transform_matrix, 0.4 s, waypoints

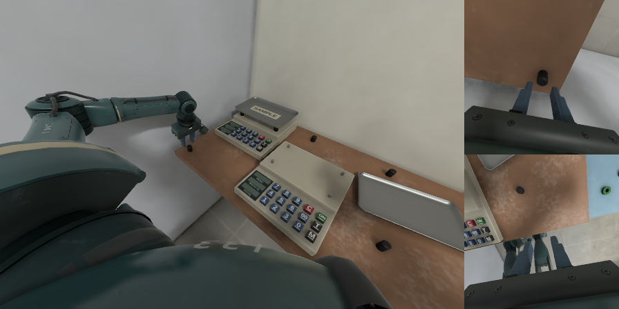R 312 -260 213, 1 0 -100, -19 -98 0, 34. L 441 507 53, 4 25 -97, -98 18 1, 34. Base. Camera 98 45 497, 60 39 -70, 55 -84 0
right matrix: 0.981 -0.195 0.006 0.312 -0.195 -0.981 0.002 -0.260 0.005 -0.003 -1.000 0.213; gripper: 0.034
left matrix: -0.173 -0.984 0.040 0.441 -0.952 0.177 0.248 0.507 -0.252 0.005 -0.968 0.053; gripper: 0.034
base: 0.000 0.000 0.000

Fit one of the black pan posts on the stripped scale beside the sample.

right matrix: 0.981 -0.195 0.007 0.312 -0.195 -0.981 0.002 -0.260 0.006 -0.003 -1.000 0.214
left matrix: -0.173 -0.984 0.039 0.441 -0.952 0.178 0.249 0.504 -0.252 0.006 -0.968 0.024
